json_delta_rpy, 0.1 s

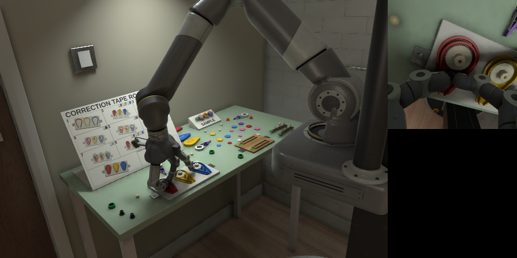R 469 250 27, 2 -8 -100, 22 -97 9, 3, tips 0 -15 158, 30 107 171, 0 11 161, -30 106 171. Base. Camera -177 801 569, 63 -67 -39, -75 -66 -7

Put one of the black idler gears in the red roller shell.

{"arm": {"position": {"x": 0.7, "y": 0.7, "z": 5.3}, "grip": 0.06, "thumb": {"thumb_x": 0.0, "thumb_y": -1.0, "thumb_z": 0.0}, "middle": {"middle_x": 0.0, "middle_y": 2.1, "middle_z": 0.1}}}
